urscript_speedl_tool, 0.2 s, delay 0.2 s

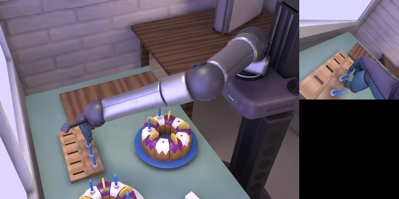R -236 866 795, 0 100 0, -54 0 84, 10, tips 15 29 125, 15 64 126, 6 44 74, -10 41 66, -21 39 60. Base. Camera 945, 0 65 76, 100 0 0

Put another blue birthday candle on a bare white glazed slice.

speedl(in_tool([0.002, 0.000, -0.002, 0.00, 0.00, 0.00]), a=5)
rq_move(242)
set_thumb([0.000, 0.030, -0.001])
set_index([0.001, -0.026, 0.000])
set_middle([0.000, 0.000, 0.000])
set_ring([0.000, 0.000, 0.000])
set_little([0.000, 0.000, 0.000])
set_base([0.000, 0.000, 0.00])
